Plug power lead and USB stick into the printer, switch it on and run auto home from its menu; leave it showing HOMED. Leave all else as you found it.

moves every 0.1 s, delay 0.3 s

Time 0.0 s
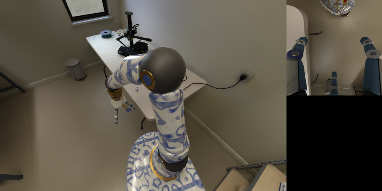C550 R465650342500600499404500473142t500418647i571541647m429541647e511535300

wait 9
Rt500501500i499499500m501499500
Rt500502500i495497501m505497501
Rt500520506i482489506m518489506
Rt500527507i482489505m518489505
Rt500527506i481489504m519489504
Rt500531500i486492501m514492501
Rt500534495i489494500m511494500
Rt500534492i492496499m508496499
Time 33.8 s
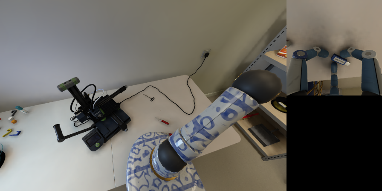C550 R588696309500600500592500460033t500476632i521512632m479512632e579553304

Ri496498500
Rt500503501i500500501m500500501
Rt500503500
Rt500504500i501501500
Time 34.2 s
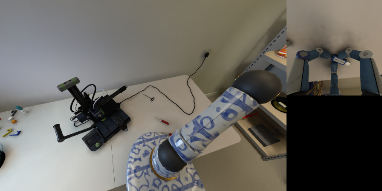C550 R588696309500600500592500460021t500482632i516509632m484509632e579553304

Rt500504500
Rt500504500
Rt500499500i499499500m501500500
Rt500500499i495497498m504498498
Rt500502498i493496496m507496496
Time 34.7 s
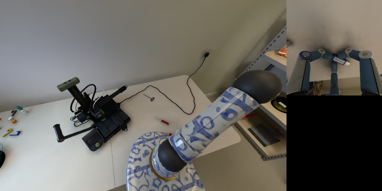C550 R588696309500600500592500460018t500487632i516509632m484509632e579553304

Rt500504498i493496496
hold
Rt500503498m507497496
hold
Ri492498496
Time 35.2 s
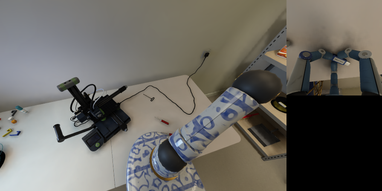C550 R588696309500600500592500460016t500487632i516508632m484508632e579553304

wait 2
R500496500
R500491500m508497496
R499484500
R500480500
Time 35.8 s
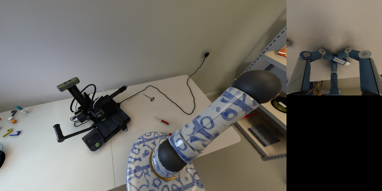C550 R588696309500600500592500460016t500488631i516508632m484508632e579553304

R500481500
R500486500
R500493500
hold
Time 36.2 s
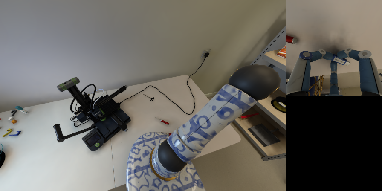C550 R588691309500600500592500460016t500488631i516508632m484508632e572548304

hold
R497500503500495500500t500503498i490497494m510497494
R494500508500489500500t500506496i486495491m514495491
R489499516499482501500t500507496
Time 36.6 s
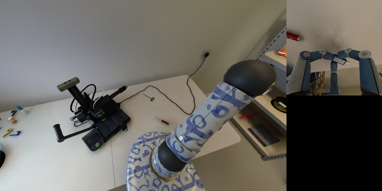C550 R588686309500600500592500460016t500488631i516508632m484508632e568545304

R485499523499475501500
R482499526500470500500t500506496
R481500527501469500500m515494490
R481499527500469501500i485495490
